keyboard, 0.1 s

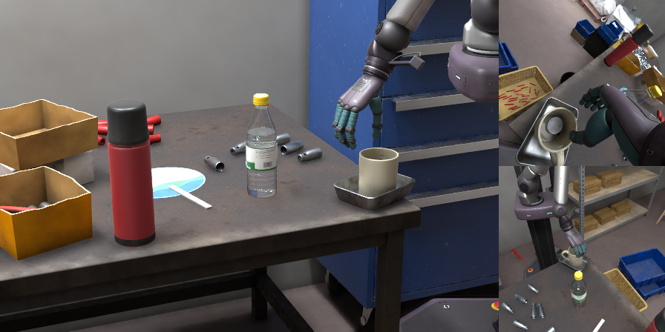R 246 588 1761, 9 99 6, -82 11 -57, 57, tips 15 11 125, 21 83 125, 4 83 125, -13 83 122, -27 86 110. Camera 737, -1 35 94, 100 1 0

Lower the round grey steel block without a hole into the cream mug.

> r2 z3
